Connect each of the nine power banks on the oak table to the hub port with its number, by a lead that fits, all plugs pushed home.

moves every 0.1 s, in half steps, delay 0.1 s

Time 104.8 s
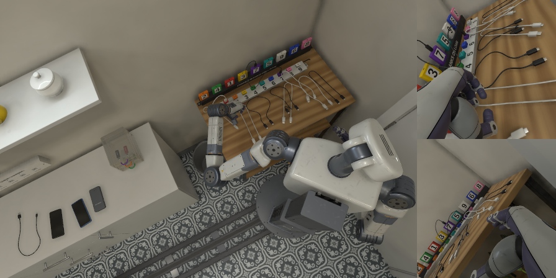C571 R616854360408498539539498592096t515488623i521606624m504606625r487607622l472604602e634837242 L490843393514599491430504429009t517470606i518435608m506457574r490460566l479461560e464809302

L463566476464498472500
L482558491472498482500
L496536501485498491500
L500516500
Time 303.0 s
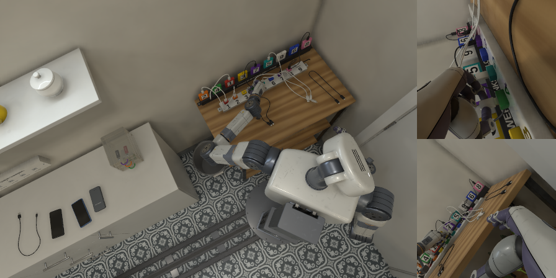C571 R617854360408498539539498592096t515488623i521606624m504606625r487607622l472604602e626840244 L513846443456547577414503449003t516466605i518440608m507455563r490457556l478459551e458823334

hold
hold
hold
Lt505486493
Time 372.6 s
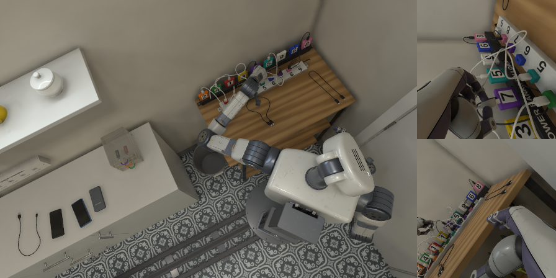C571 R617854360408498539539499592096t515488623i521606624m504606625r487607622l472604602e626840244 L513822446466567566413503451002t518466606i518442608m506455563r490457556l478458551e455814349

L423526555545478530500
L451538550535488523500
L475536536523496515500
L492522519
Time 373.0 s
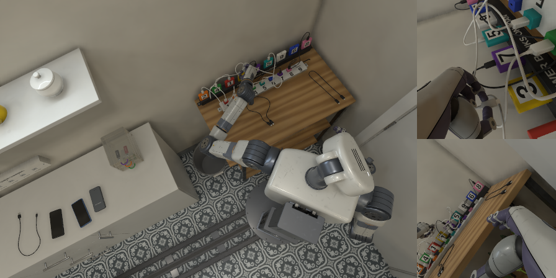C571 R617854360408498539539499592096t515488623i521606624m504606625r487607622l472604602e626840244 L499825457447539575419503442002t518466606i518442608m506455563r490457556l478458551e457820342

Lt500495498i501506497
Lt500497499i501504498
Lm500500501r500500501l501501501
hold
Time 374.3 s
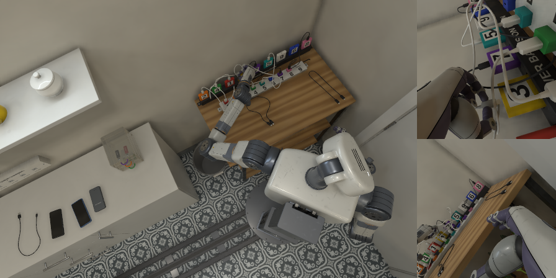C571 R617854360408498539539498592096t515488623i521606624m504606625r487607622l472604602e626840244 L499828458455538581415510448002t517466606i519442608m506455565r490458558l478459553e456820339

hold
hold
L500502500
L500506500
hold
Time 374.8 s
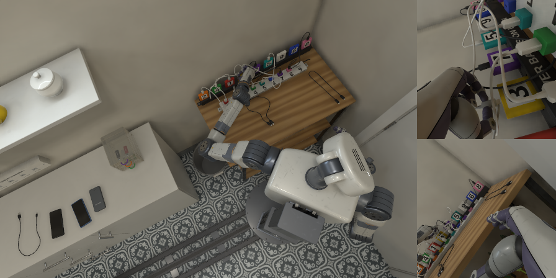C571 R617854360408498539539499592096t515488623i521606624m504606625r487607622l472604602e626840244 L499829458456538581415511449002t517466606i519442608m506455565r490458558l478459553e455820338

hold
hold
hold
hold
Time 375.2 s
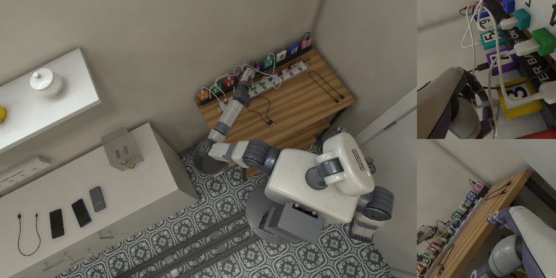C571 R617854360408498539539499592096t515488623i521606624m504606625r487607622l472604602e626840244 L499829458456538581415511449002t517466606i519442608m506455565r490458558l478459553e456820338

hold
hold
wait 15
L501498502
hold
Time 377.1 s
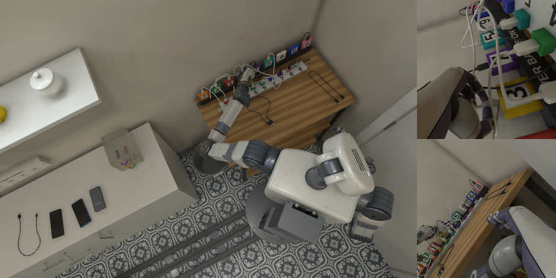C571 R617854360408498539539499592096t515488623i521606624m504606625r487607622l472604602e626840244 L499829458456538581415511449002t517466606i519442608m506455565r490458558l478459553e456820338

hold
hold
hold
hold
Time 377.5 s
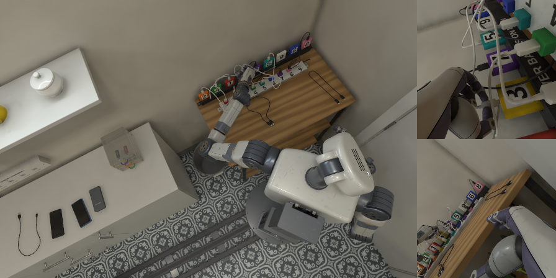C571 R617854360408498539539499592096t515488623i521606624m504606625r487607622l472604602e626840244 L499829458456538581415511449002t517466606i519442608m506455565r490458558l478459553e456820338

hold
hold
L501500502
hold
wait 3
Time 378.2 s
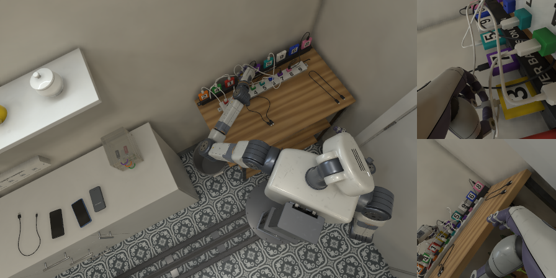C571 R617854360408498539539499592096t515488623i521606624m504606625r487607622l472604602e626840244 L499829459456538581415511449002t517466606i519442608m506455565r490458558l478459553e456820339

L500502500
hold
hold
hold
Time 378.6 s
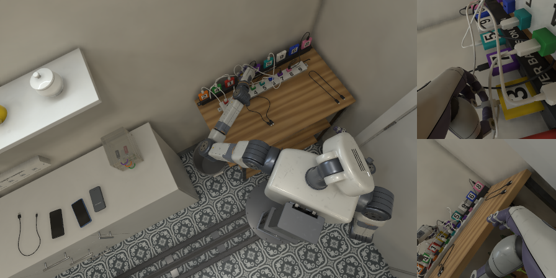C571 R617854360408498539539498592096t515488623i521606624m504606625r487607622l472604602e626840244 L499829458456538581415511449002t517466606i519442608m506455565r490458558l478459553e456820339

hold
L501502502
hold
hold
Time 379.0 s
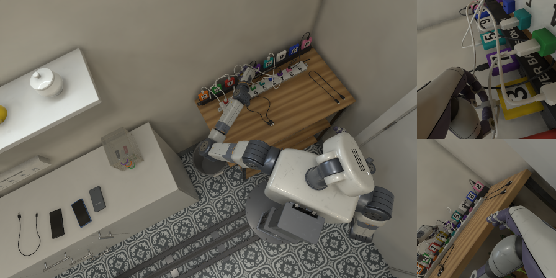C571 R617854360408498539539498592096t515488623i521606624m504606625r487607622l472604602e626840244 L499829459456538581415511449002t517466606i519442608m506455565r490458558l478459553e456820339

L500502500
Li501505498
Lt501495498i501506497m500500499r499499499
L501502502499496498500t501493497i501508496l500500499
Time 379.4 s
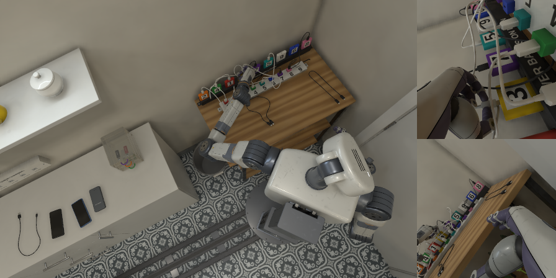C571 R617854360408498539539498592096t515488623i521606624m504606625r487607622l472604602e626840244 L499829458456538581415511449002t517466606i519442608m506455565r490458558l478459553e456820339

L501504502500488500500t501495498i501506497m500500498
L501506502500486500500t501493497i501507496r500500499l500499499
L501508502t502492497i502508496
L498508501t502491496i502510495
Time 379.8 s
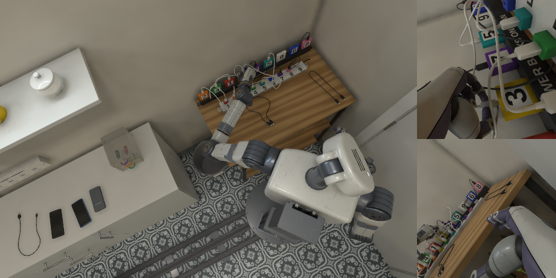C571 R617854360408498539539498592096t515488623i521606624m504606625r487607622l472604602e626840244 L499830458451538578418511444002t516466606i518442608m506455563r490457557l478458552e460824338

L498508501t502490495i502511494
Lt503488494i502512493r500499499
hold
hold
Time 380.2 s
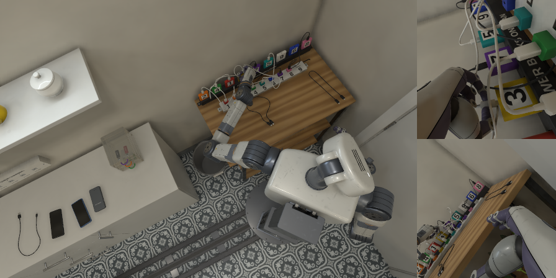C571 R617854360408498539539498592096t515488623i521606624m504606625r487607622l472604602e626839244 L499830458451538578418511444001t516465606i523443609m506455563r490457556l478458551e461824338

hold
hold
hold
hold
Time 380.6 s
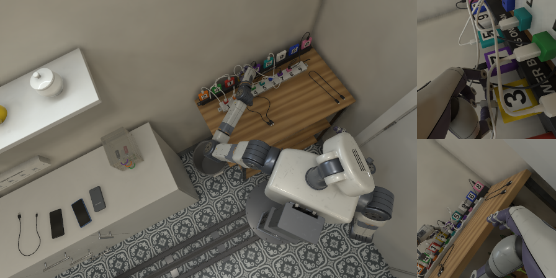C571 R617854360408498539539498592096t515488623i521606624m504606625r487607622l472604602e626840244 L499830459451538578418511443000t514464606i528444608m506455563r490457556l478458551e461824338

hold
Lt505487493i494512493
Lt505484491i494514491
L497506500t505483491i497516489
L498508501i504518487
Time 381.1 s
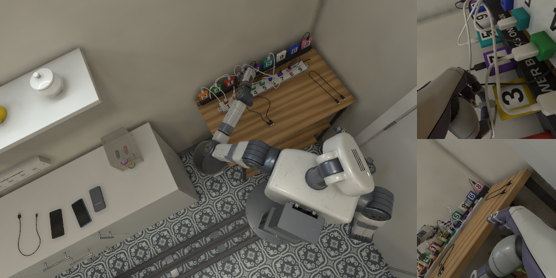C571 R617854360408498539539498592096t515488623i521606624m504606625r487607622l472604602e626840244 L499831458451539578418511443001t515464606i518442609m506455563r490457556l478458551e461825338

L500512500t505484492i504517489
L500516500t505483490i504518487
L498518501
L497520503
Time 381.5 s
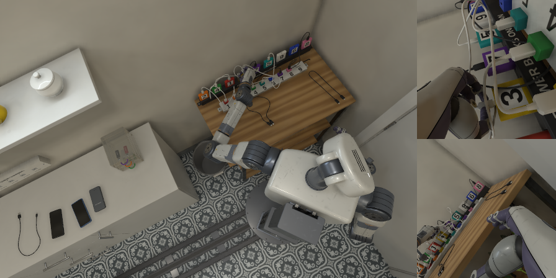C571 R617854360408498539539498592096t515488623i521606624m504606625r487607622l472604602e626839244 L499831458451538578418511443000t514464605i518443609m506455563r490457556l478458551e461825338

L498522501
L497524500
hold
L496518501
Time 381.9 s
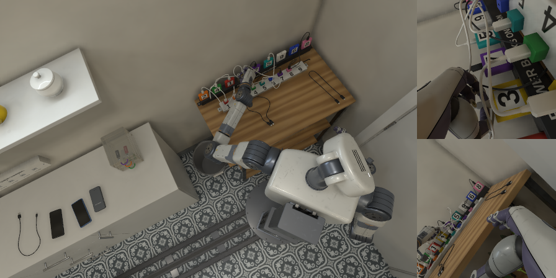C571 R617854360408498539539498592096t515488623i521606624m504606625r487607622l472604602e626839244 L499833458451538579418511444000t514464605i518443609m506455563r490457556l478458551e462825337

hold
hold
L498512501t505485492i503516489r500501500
L498510501t505493497i502507494m500501505r500500503l500501501
L500506500t504502500i500497498m500500506r500504506l501502504
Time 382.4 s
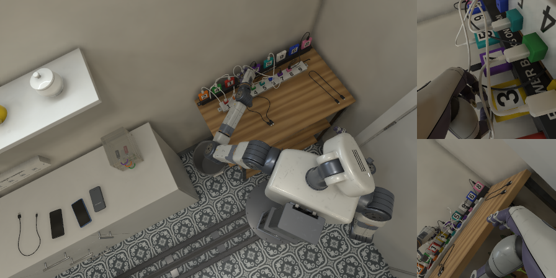C571 R617854360408498539539498592096t515488623i521606624m504606625r487607622l472604602e626840244 L499833458451538579418511444000t514464605i519443609m506455563r490457556l478458551e462826337

L500502500t504506501i499493499m500502508r500502505l501502505
L500494500494504502500t503507502i498493500m500500507
L498482501493510504500r500500502
L498476501489514506500i499499500r500500502l500500502
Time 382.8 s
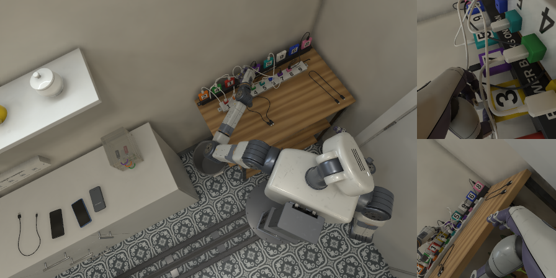C571 R617854360408498539539499592096t515488623i521606624m504606625r487607622l472604602e626840244 L499833458451539578418510444007t518469606i518437608m506457571r490459562l479460556e461824337

L500478500489514506500t499500500m500500501r500500502
L500480500489514506500i500501500r500500502l500500502
L500482500489512506500r500500502
L500488500493508504500t500499500r500500502l500500501
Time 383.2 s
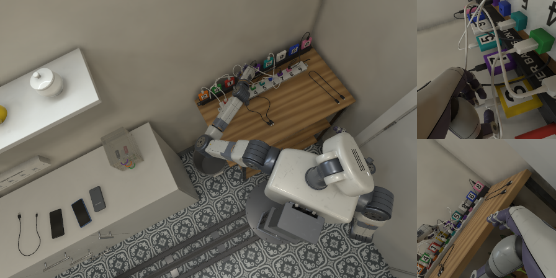C571 R617854360408498539539498592096t515488623i521606624m504606625r487607622l472604602e626840244 L499829458457543579413503451010t517471607i518435608m506457574r490459564l478460558e451814342

hold
hold
Ll501501501
hold
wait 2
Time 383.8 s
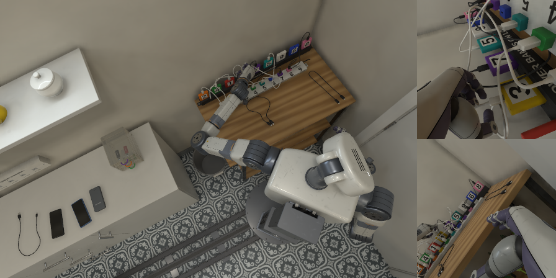C571 R617854360408498539539499592096t515488623i521606624m504606625r487607622l472604602e626840244 L499827458459545579411500454009t517470607i518436608m506457574r490460566l479461560e448809345

L500498500
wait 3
L502500499500502500500t500495500i500505500
hold
L502500496498502501500i500505500
Li501505500
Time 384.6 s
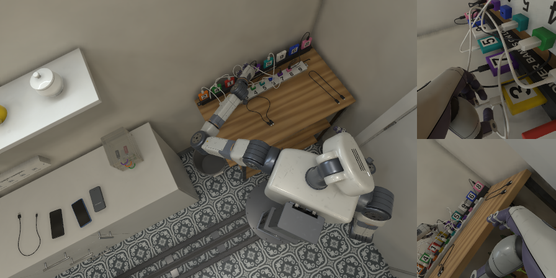C571 R617854360408498539539499592096t515488623i521606624m504606625r487607622l472604602e626840244 L499827458460545580411500455006t517468607i518438608m506457574r490460566l479461560e447808345

Li501505500
Lt500503500i501505500
L498504501t500504500i500505500
L498508501t501497497i501505497r500500499l500500499
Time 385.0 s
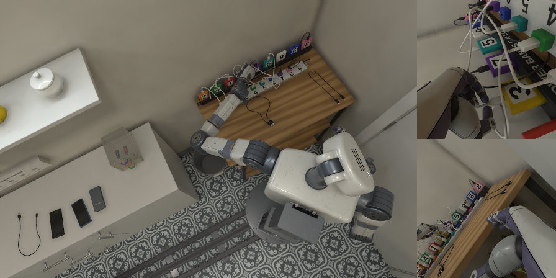C571 R617854360408498539539499592096t515488623i521606624m504606625r487607622l472604602e626840244 L499827458460545580411499455000t517465607i519444609m506457574r490460566l479461560e447808345

L496512501t501488494i502510493m500500497r500500497l500500498
L496514501500500500500t502481490i503515488l501500497
L493518501t503482490i504517488m500500497r500500497
L493522501m500500497r500500497l501499497
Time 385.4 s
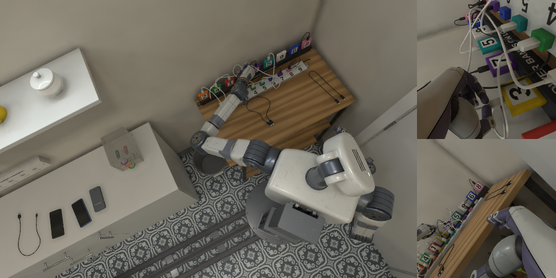C571 R617854360408498539539498592096t515488623i521606624m504606625r487607622l472604602e626839244 L499827458460544580410500455000t517463605i519447607m506457572r490460564l479461558e447808344

Lm500500497
Lt503483490i504517489m500500497r500500497l500500498
Lm500500497r500500497l500500498
hold
